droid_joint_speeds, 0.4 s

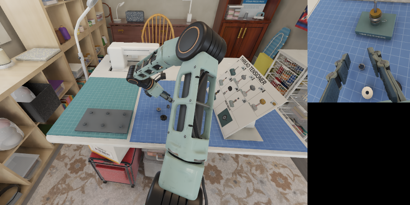R joints 58 45 48 104 -84 76 -48, 445 -374 86, -14 -68 -72, -98 20 0, 44. Torso joints 231. Base. Camera -13 84 615, 60 -45 -66, -60 -80 0

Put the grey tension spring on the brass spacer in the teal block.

[-0.05, 0.09, -0.05, 0.01, -0.09, -0.01, 0.11, 0.68, 0.002, 0.000, 0.000, 0.000]
